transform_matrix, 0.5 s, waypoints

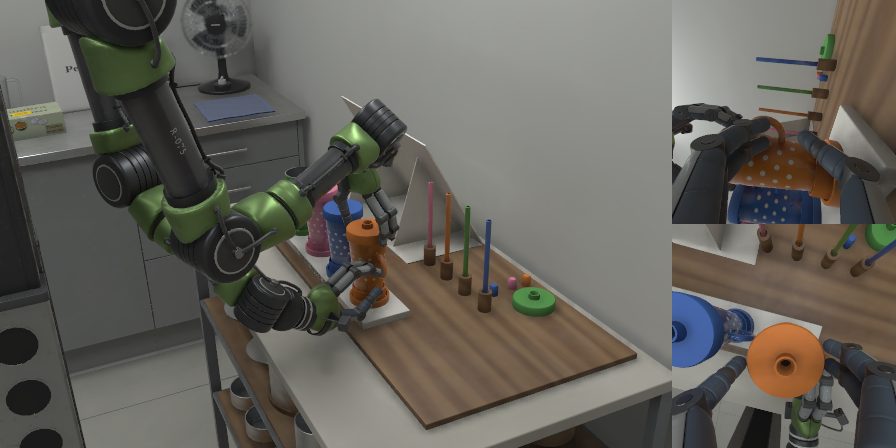R 507 -2 1081, 17 6 -98, 34 -94 0, 84, tips 0 -50 146, 12 50 147, -12 51 147. L 490 -60 997, 98 17 14, 13 2 -99, 30, tips 0 24 146, 12 -23 147, -12 -23 147. Base. Camera -38 -1155 1698, 35 83 -43, 91 -40 -4
right matrix: 0.927 0.337 0.165 0.507 0.331 -0.942 0.061 -0.002 0.176 -0.002 -0.984 1.081; gripper: 0.084; thumb: 0.000 -0.050 0.146; index: 0.012 0.050 0.147; middle: -0.012 0.051 0.147
left matrix: 0.168 0.134 0.977 0.490 -0.986 0.024 0.166 -0.060 -0.001 -0.991 0.136 0.997; gripper: 0.030; thumb: 0.000 0.024 0.146; index: 0.012 -0.023 0.147; middle: -0.012 -0.023 0.147
base: 0.000 0.000 0.000

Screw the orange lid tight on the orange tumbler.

right matrix: 0.905 0.395 0.157 0.507 0.388 -0.919 0.073 -0.002 0.173 -0.005 -0.985 1.080; gripper: 0.062; thumb: 0.000 -0.048 0.146; index: 0.012 0.048 0.147; middle: -0.012 0.049 0.147
left matrix: 0.170 0.135 0.976 0.490 -0.985 0.025 0.168 -0.060 -0.002 -0.991 0.137 0.997
